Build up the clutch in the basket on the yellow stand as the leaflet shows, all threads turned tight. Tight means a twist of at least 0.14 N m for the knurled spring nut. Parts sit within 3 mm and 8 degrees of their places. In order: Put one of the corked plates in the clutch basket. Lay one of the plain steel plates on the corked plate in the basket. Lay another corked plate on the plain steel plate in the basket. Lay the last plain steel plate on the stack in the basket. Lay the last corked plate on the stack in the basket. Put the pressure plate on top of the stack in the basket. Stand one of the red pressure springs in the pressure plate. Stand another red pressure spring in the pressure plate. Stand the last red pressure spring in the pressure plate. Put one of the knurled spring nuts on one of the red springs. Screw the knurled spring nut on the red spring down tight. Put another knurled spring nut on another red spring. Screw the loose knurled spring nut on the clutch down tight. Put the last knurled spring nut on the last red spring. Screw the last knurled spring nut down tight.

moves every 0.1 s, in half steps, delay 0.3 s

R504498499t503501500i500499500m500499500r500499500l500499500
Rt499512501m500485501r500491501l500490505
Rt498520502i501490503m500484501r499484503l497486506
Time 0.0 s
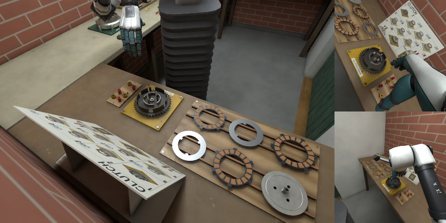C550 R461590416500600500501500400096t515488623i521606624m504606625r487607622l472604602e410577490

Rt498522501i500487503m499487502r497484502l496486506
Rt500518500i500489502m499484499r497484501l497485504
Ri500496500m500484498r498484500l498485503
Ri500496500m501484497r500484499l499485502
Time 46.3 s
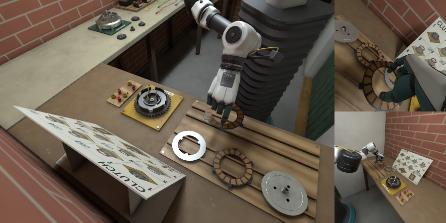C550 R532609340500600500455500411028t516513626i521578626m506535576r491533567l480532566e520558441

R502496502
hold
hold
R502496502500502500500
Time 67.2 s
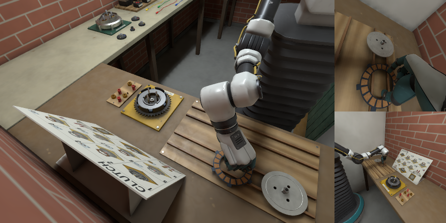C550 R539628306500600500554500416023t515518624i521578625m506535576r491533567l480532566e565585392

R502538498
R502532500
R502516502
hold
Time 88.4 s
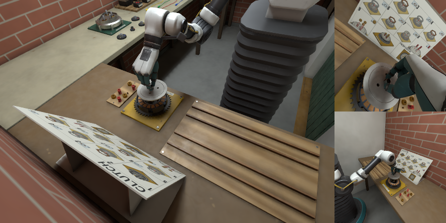C550 R472609378500600500449500414000t514536624i519558626m506544565r491541558l479539554e528595455

hold
hold
hold
hold
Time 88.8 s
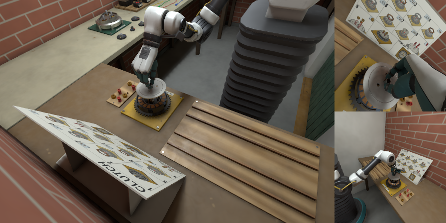C550 R472609378500600500448500414000t514536624i519558626m506544565r491541558l479539554e528595456

hold
hold
R502498500500506502500
R502502502498514502500
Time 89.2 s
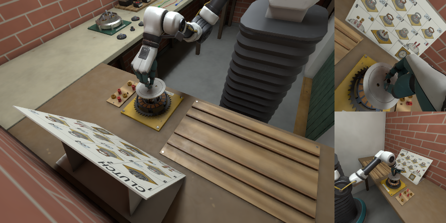C550 R472609379500600500448500414000t514536624i519558626m506544565r491541558l479539554e528595456

R503506504498522502500
R503510504498528502500
R503512504498528502500
R502516502498522502500
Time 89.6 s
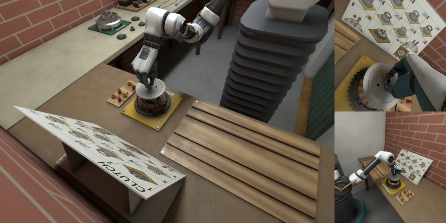C550 R471610379499600499442499419000t514536624i519558626m506544565r491541558l479539554e530597455

R500516502498512502500
R502516500
R502514502
R502512502
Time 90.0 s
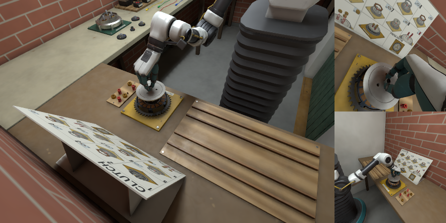C550 R471614379498600498430497429000t514536624i519558626m506544565r491541558l479539554e535599454

R502506502
hold
hold
R504496499t504517495i501484494l500499501
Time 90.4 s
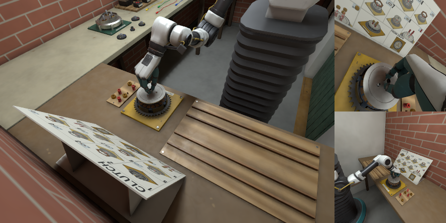C550 R471617379498600498430497429000t514536624i519558626m506544565r491541558l479539554e536600455

Rt501506498i500494498l500500501
Rt500499500i500501500l500501500
Rt500497500i499503500l500501500
Rt500496500i500504500
hold
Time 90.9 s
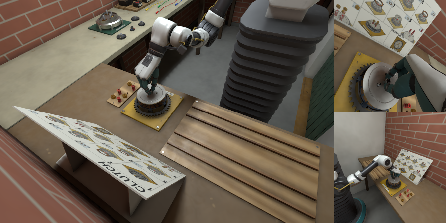C550 R471618379498600498430497429001t514535625i519559626m506544565r491541558l479538554e536600455

Ri499502500m500500504r500500502l500500502
Rt501499500i498501500m500500506l500500503
hold
Rr500500502
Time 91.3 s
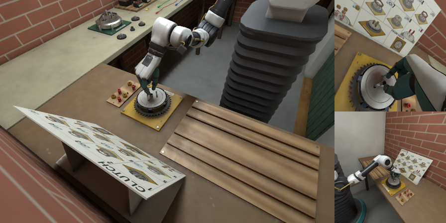C550 R471617379498600498430497429007t514531625i519562626m506544565r491541558l479539554e536600455

Ri499501500l501500501
Rr500500502
Rr500500502
hold
R500486500t500497500i499505500m500500502r500500502l500500501
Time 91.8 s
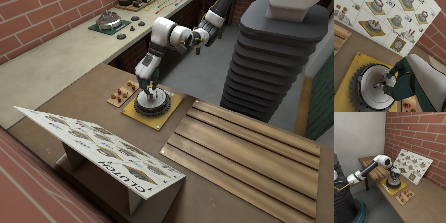C550 R471617379498600498430497429008t515530625i516563626m506544571r491541562l479539557e536600455

R498468502502498502500r499500502
R491454511505490505500m500500502l500500501
R483456523508480511500i499500500m500500502r500500502l500500501
R473468534510470515500
R469480541510466515500i500499500
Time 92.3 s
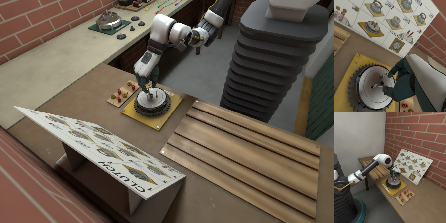C550 R470613380496600500432497427013t515528625i515567626m506544573r490541564l479539558e534599454

R468492543512466514500
R467498541512466516500
R467506539511464519500
R467512541509464519500
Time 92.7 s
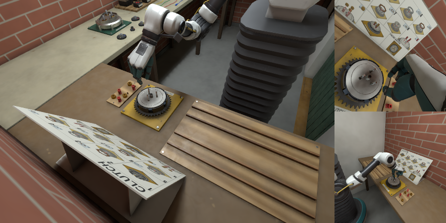C550 R463609388486599505449497414012t515528624i515567626m507543574r490541566l479539559e525594464

R468518543506466517500
R468524543506466517500
R467534541507466519500
R469542539505466520500
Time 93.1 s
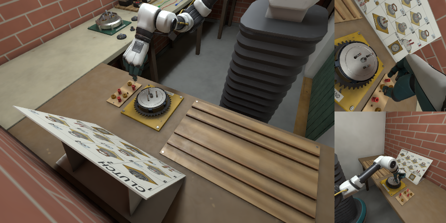C550 R456611396472596506472498404012t515528624i515567626m507543574r490541566l479539559e519588478

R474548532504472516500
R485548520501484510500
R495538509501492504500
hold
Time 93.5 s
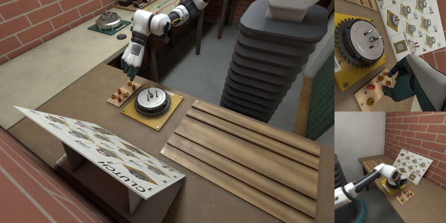C550 R449619403460591502494500400012t515528624i515567626m507543574r490541566l479539559e517583488

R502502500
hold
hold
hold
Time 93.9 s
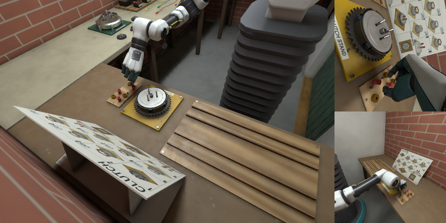C550 R448625405458591501498500400012t515528624i515567626m507543574r490541566l479539559e518584489

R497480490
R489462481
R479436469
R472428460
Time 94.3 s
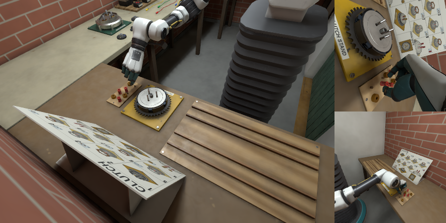C550 R447624404458591501498500400012t515528624i515567626m507543574r490541566l479539559e518584488

R465444450
R464480445
R464528446
R469560452
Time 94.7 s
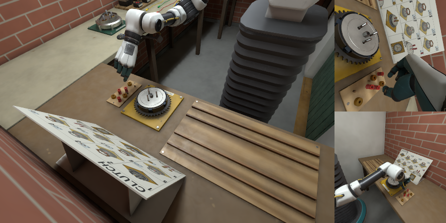C550 R442612397458591501498500400012t515528624i515567626m507543574r490541566l479539559e514583477

R477564467
R484546476
R493522491
hold
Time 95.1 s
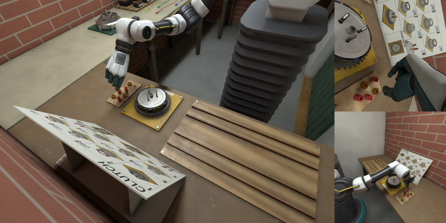C550 R435622387459591501498500400012t515528624i515567626m507543574r490541566l479539559e516585459

hold
R504496499500502502500
R504496499
hold
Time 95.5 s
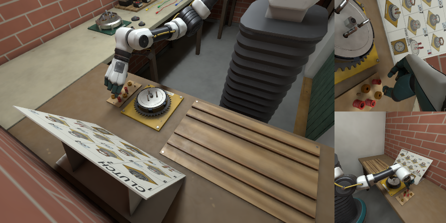C550 R434625386458591501498500400012t515528624i515567626m507543574r490541566l479539559e516585456

hold
R503506504
R501518504
R503528504
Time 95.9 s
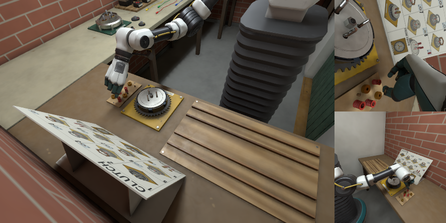C550 R434625386458591502497500400012t515528624i515567626m507543574r490541566l479539559e517586456

R502526502
R502522502
R502518502
hold
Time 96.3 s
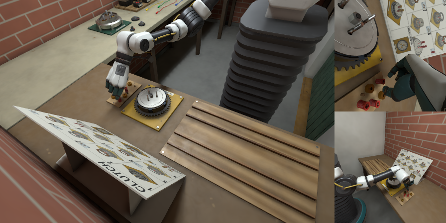C550 R434630386458591502497500400012t515528624i515567626m507543574r490541566l479539559e517587456

hold
hold
R504496501500498500500t500505500i500494500
hold
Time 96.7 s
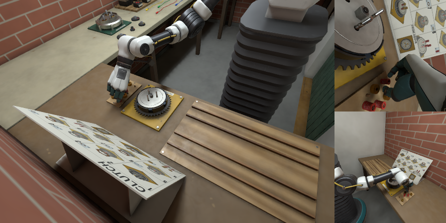C550 R434633386458591502497500400012t515528624i515567626m507543574r490541566l479539559e518587455

Rt500505500i500494500
Rt501505500i501494500
Rt501505500i501494500
Rt500502499i500497499
Rt501505498i501494498m500500498r500500499l500501499
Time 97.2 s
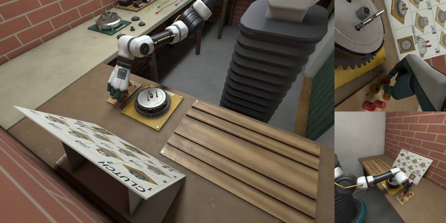C550 R434633386458591501498500400004t515533625i516560626m507544574r490541566l479539559e518587455

Rm500500497r500500497l501501498
Rt500508498i501493498m500500497l501500497
Rm500500497r500500497l500500498
Rt501507499m500500497r500500497l500500498
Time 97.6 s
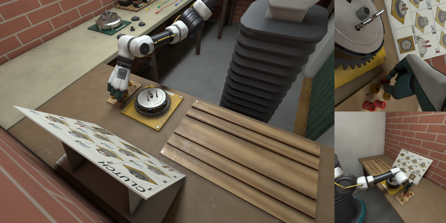C550 R434633386458591501498500400003t515533624i516559626m507544573r490541564l479539558e518587455

hold
Rm500500497r499501498l500501498
R504486501
R504468501
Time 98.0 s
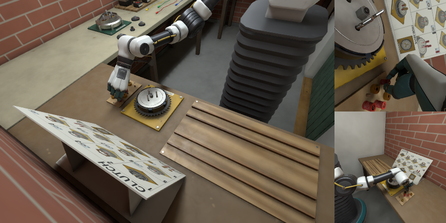C550 R434633386458591501498500400003t515534625i516558626m507544569r491540561l479539555e518587455

R512444498500496500500
R525424492498492500500
R546414485498484500500
R568416480500478500500
